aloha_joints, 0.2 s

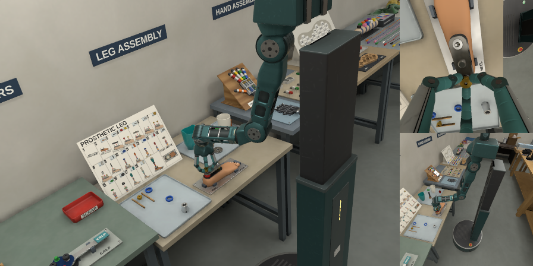R joints -17 7 77 -38 -66 -110, 453 52 102, 0 0 -100, -73 68 0, 18, tips 0 -18 151, 14 8 151, -16 9 151. Torso joints 835. Base. Camera -624 991 1119, 66 -57 -50, -71 -70 -14
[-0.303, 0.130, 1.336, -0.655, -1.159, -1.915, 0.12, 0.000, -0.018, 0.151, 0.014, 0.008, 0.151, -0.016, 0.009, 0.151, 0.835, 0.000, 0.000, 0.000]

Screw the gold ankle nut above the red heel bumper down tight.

[-0.332, 0.240, 1.188, -0.703, -1.440, -1.512, 0.10, 0.000, 0.009, 0.134, -0.017, -0.009, 0.126, 0.018, -0.011, 0.123, 0.835, 0.000, 0.000, 0.000]
